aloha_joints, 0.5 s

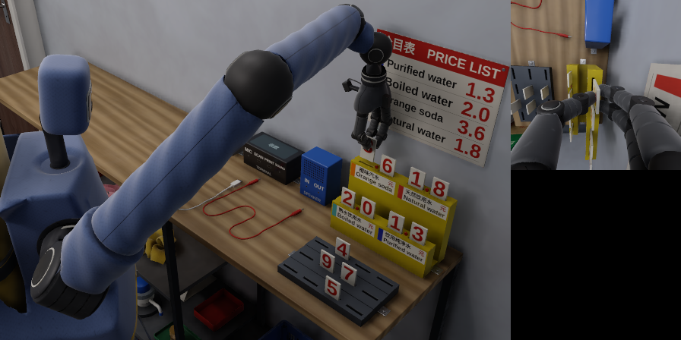R joints 139 5 -122 78 -70 50 126, 816 71 1112, 7 6 -100, 82 56 10, 0, tips 0 -10 176, 15 11 178, -15 12 177. Torso joints 443. Base. Camera 289 -1149 1884, 15 82 -55, 98 -18 -1
[2.427, 0.094, -2.130, 1.367, -1.219, 0.869, 2.203, 0.00, 0.000, -0.010, 0.176, 0.015, 0.011, 0.178, -0.015, 0.012, 0.177, 0.443, 0.000, 0.000, 0.000]

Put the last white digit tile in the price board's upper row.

[2.424, 0.095, -2.128, 1.369, -1.217, 0.865, 2.205, 0.00, 0.000, 0.015, 0.161, 0.015, -0.010, 0.168, -0.015, -0.007, 0.169, 0.443, 0.000, 0.000, 0.000]
